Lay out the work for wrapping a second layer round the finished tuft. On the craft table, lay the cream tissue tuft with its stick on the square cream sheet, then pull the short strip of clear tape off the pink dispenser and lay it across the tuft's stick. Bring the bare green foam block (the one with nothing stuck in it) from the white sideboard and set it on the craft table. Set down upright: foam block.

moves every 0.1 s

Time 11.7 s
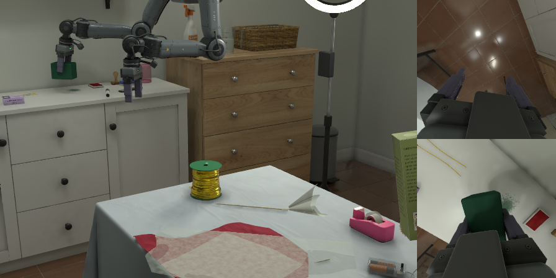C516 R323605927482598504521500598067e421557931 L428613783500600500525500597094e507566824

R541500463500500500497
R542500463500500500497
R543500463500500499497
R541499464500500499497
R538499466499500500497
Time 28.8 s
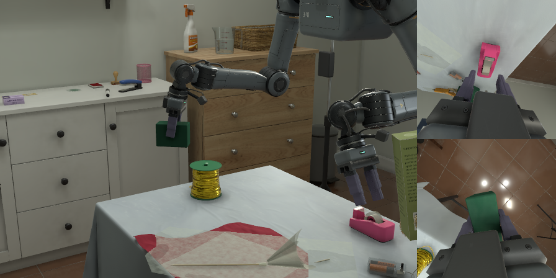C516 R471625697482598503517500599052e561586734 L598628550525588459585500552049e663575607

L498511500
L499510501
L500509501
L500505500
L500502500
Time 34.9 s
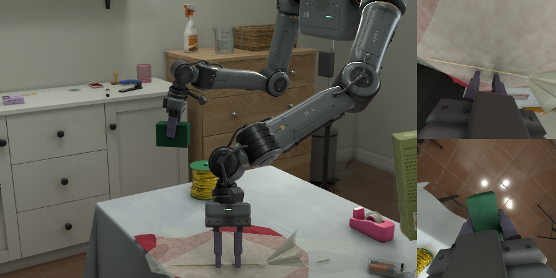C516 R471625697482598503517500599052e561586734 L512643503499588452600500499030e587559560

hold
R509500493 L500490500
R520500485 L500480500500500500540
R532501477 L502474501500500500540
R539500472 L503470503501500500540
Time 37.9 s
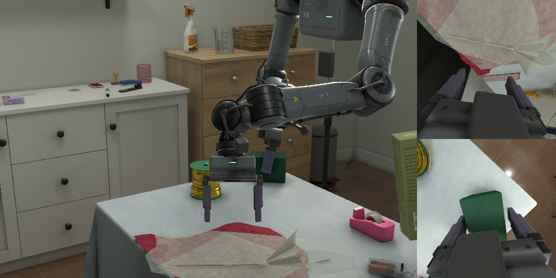C516 R547636642482598503517500599092e559586731 L514618505499588452600500499093e595562559

R500500500
hold
hold
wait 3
R500488500
R500475500
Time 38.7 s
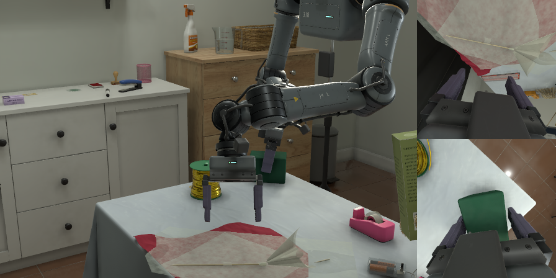C516 R547634642482598503517500599094e559586730 L514618505499588452600500499093e595562559

R499465500
R499461500
R500466500
R500474500
R500486500
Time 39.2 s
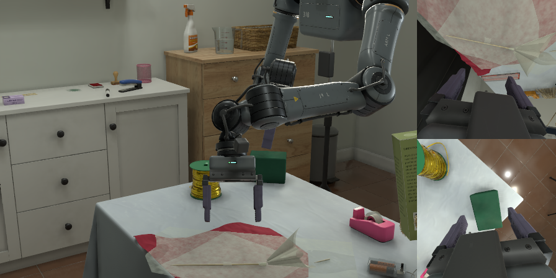C516 R546616642482598503517500599094e556585728 L514618505499588452600500499093e595562559

hold
hold
hold
hold
hold
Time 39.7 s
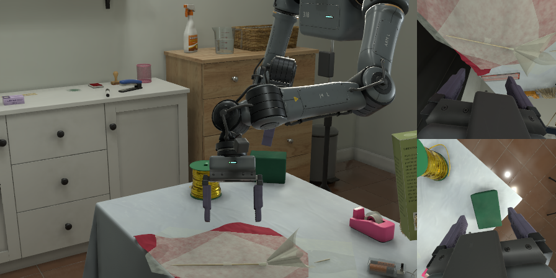C516 R546615642482598503517500599094e555585727 L514618505499588452600500499093e595562559

hold
hold
hold
hold
hold
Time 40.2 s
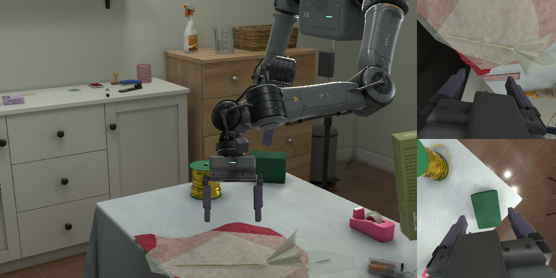C516 R546615642482598503517500599094e555585727 L514618505499588452600500499093e595562559

done
